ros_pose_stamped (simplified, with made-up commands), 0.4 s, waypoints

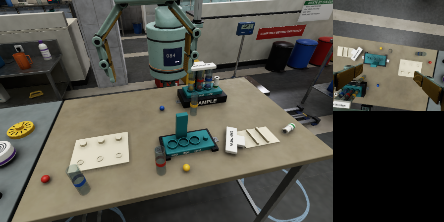R 823 -225 1168, 0 0 -100, 0 -100 0, 176. Base. Camera 1230 -269 1369, -77 15 -61, 21 98 -2
pose: {position: {x: 0.8232, y: -0.2251, z: 1.1679}, orientation: {x: -1.000, y: 0.000, z: 0.000, w: 0.000}}
gripper: {position: 0.1759}
base: {forward: 0.0000, left: 0.0000, turn_left: 0.000}

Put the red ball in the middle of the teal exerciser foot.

pose: {position: {x: 0.8232, y: -0.2251, z: 1.0614}, orientation: {x: -1.000, y: 0.000, z: 0.000, w: 0.000}}
gripper: {position: 0.1760}
base: {forward: 0.0000, left: 0.0003, turn_left: 0.000}
